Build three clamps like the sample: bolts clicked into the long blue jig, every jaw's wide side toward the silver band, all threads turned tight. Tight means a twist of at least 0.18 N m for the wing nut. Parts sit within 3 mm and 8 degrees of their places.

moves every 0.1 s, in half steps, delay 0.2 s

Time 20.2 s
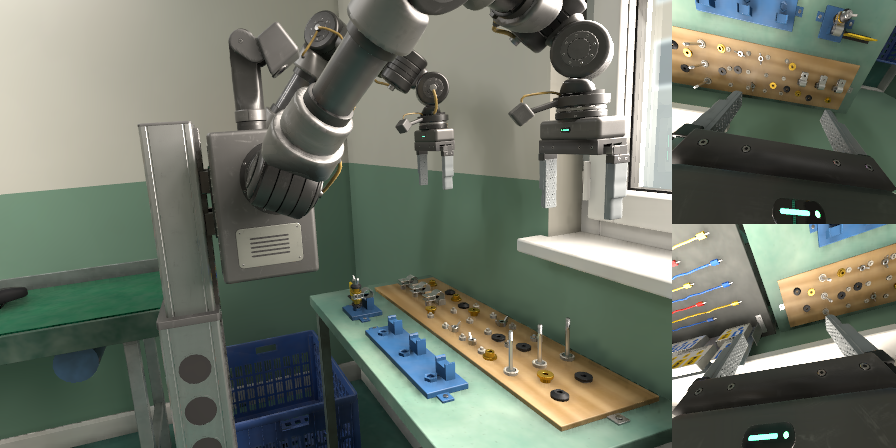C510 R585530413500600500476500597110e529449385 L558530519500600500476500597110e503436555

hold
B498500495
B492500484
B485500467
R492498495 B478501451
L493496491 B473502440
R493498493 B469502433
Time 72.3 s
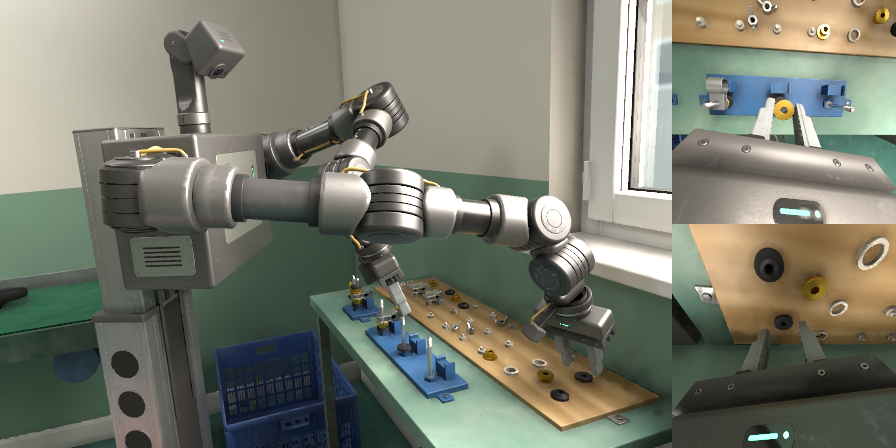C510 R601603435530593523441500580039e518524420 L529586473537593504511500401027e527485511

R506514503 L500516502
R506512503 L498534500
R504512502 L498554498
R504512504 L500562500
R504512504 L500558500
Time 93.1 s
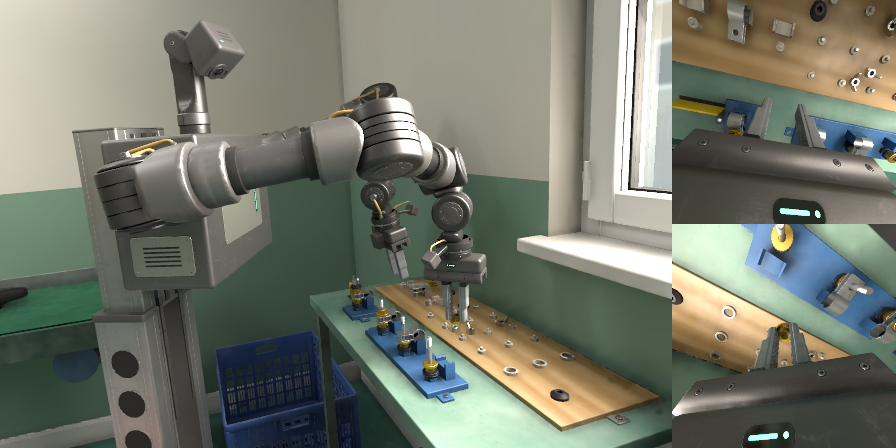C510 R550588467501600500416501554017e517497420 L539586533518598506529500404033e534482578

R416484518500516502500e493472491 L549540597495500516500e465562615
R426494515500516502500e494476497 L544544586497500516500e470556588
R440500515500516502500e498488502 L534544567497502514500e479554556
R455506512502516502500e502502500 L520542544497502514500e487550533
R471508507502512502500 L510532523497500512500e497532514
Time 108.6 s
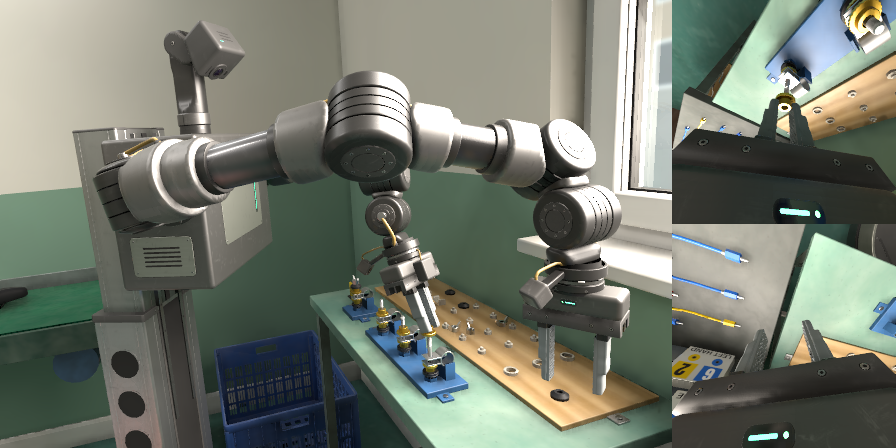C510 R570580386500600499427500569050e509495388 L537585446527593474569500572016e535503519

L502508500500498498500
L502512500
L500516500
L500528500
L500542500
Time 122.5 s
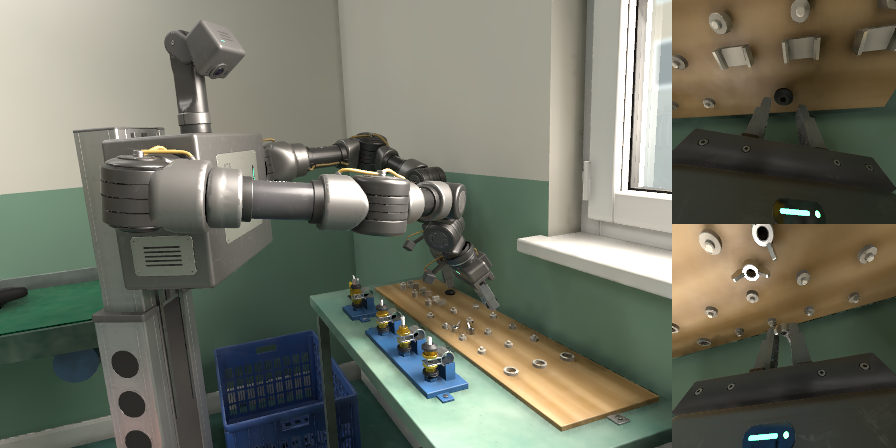C510 R579595499550586511479500598017e517525436 L574604558521598499506500600036e528509604

R375468500500468502500e505464446
R371474500500468502500e504450458
R369478500500466502500e503436468
R369486500500466502500e502450480 Le502494500
R377492501498468502500e503458492
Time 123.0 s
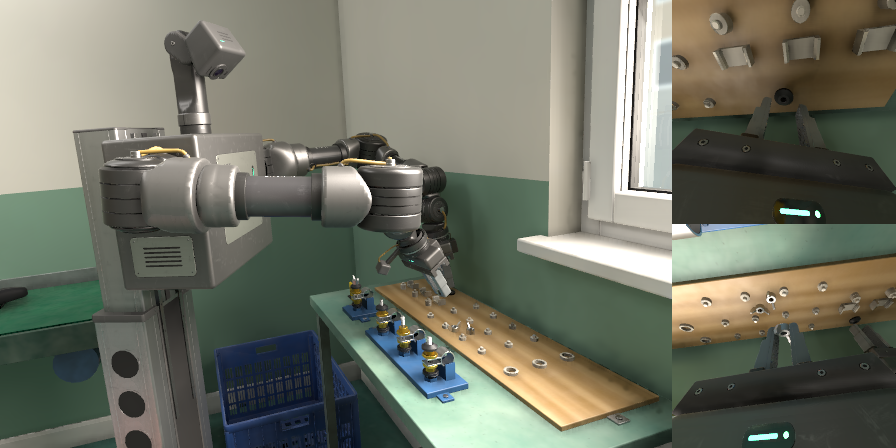C510 R550586500545586524454500589017e519516423 L575603558521598499506500600036e528510604

R390496500498468502500e500464498
R414506500500468502500e501480492
R436512500500470502500e501502486
R466506501500480502500
hold
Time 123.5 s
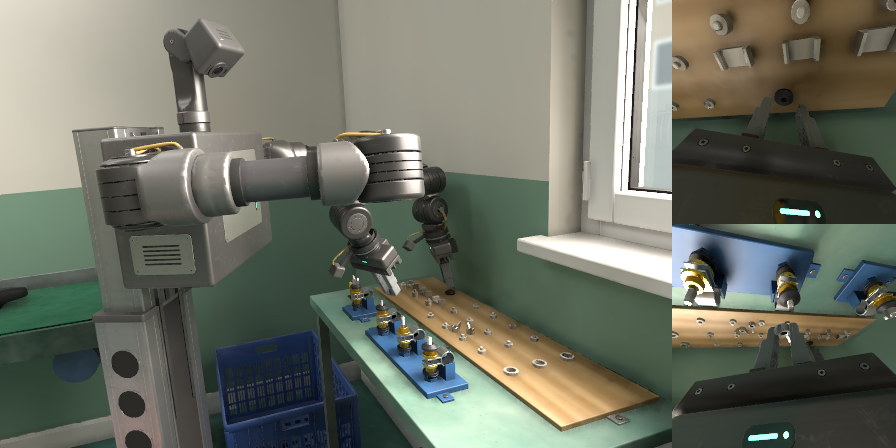C510 R524585500538586534432501573017e519510420 L574604558521598499506500600036e528509604

hold
hold
R500504500 L502510498
R498508500 L504520496500500502500
R498512498 L504524496
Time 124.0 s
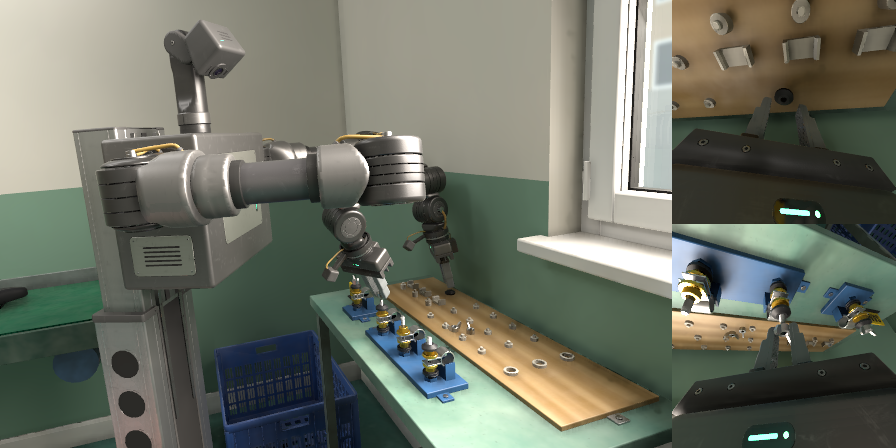C510 R521586500535587536427500569017e519511419 L574604558521598499506500600036e528509603

R498512500 L504522498
R500512500 L504518500
R498510500 L502512500
L502506500
R498502500 L500504500
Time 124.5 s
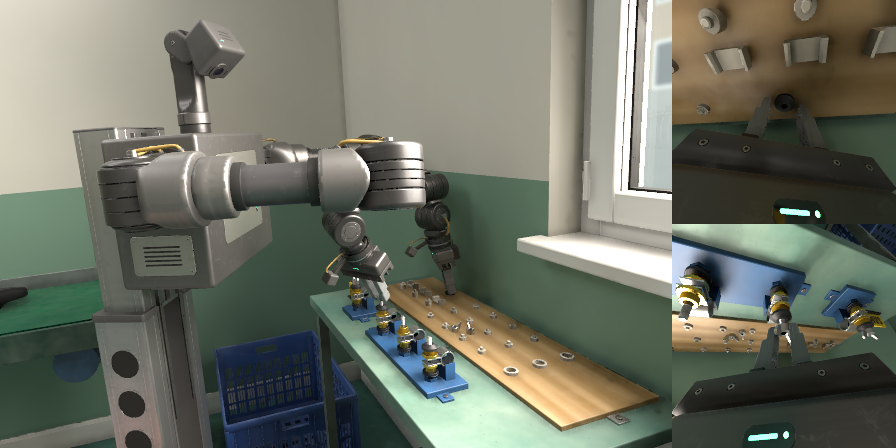C510 R521589500535586536427500569017e519513419 L576609558520598499506500600036e529512602

L500502500
hold
R500502500500500500510 L500500500500500500464
R500502500500500502508
hold
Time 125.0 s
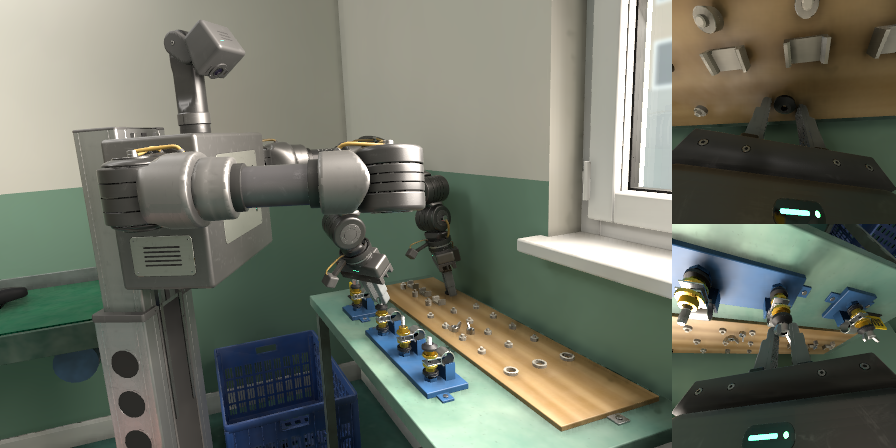C510 R521589500535586536427500569017e519513420 L576610558520598499506500600036e529512602

hold
R500496500 L500496500
R500480500 L500482500
R502464498500498500503 L496466496
R513456493498490502500 L480454482500508500500
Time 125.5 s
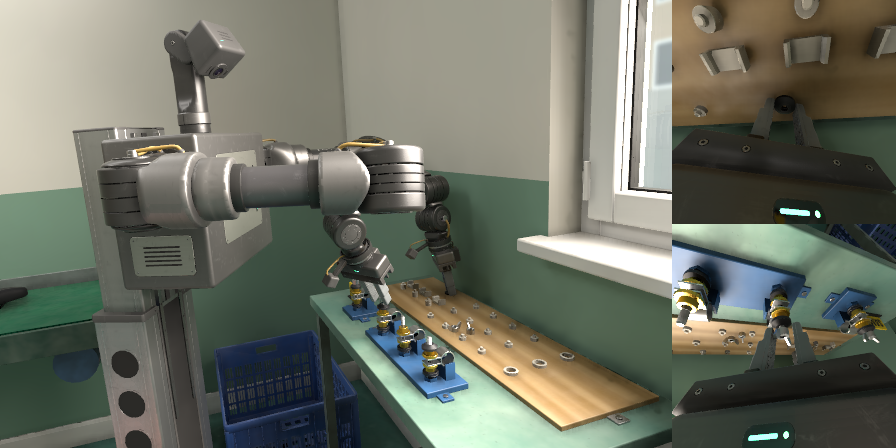C510 R521589500534587536427500569025e519513419 L576609558520598499506500600027e529512602

R528462484496480504500 L459452466500516500500
R546478476493474505500 L445452441500524500500e503468492
R557496473493472505500 L441456420500526500500e513466473
R563508472493472505500 L442462406500526500500
R561516472494472503500 L443468402500526500500
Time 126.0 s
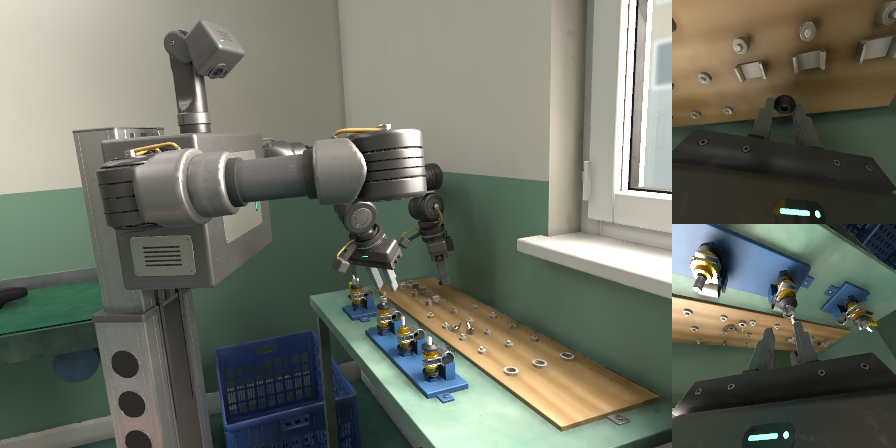C510 R527581497527589537419500559028e517508411 L568599550521598496517500599027e529505601

R563518472492470503500 L445470398500526502500
R561522472492470503500e499496494 L445474398500526502500
R561524472492472503500e502492504 L450476395500526500500
R559526473492472501500e501498514 L450478395500526500500
R559528473490470501500 L450478391500528500500
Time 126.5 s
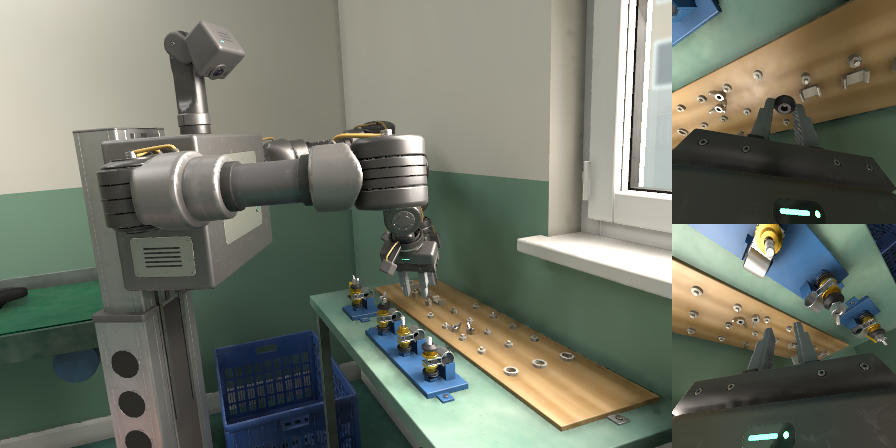C510 R542585490514592537407500537028e517509407 L554591526519598492538500593027e536500585

R557534473490470501500 L448484393500526502500e517482401
R561528474490470501500 L452480393500526500500
R557534475490472501500 L452486393500526500500
R550536477490472501500 L452488391498526500500
R544536482490472499500 L452494395498526500500
